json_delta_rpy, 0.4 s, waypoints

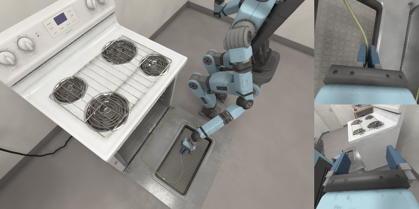R 398 -55 818, 23 97 -13, 97 -23 -4, 94. L -10 811 114, 17 67 -72, 97 1 23, 10. Camera 24 1168 1354, 25 -42 -87, -83 -55 3

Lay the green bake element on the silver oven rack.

{"right": {"position": {"x": 0.1, "y": -0.7, "z": -0.2}}, "left": {"position": {"x": -66.5, "y": 13.7, "z": 69.4}, "rotation": {"roll": 0.1, "pitch": -2.1, "yaw": 0.7}, "grip": 0.00}}
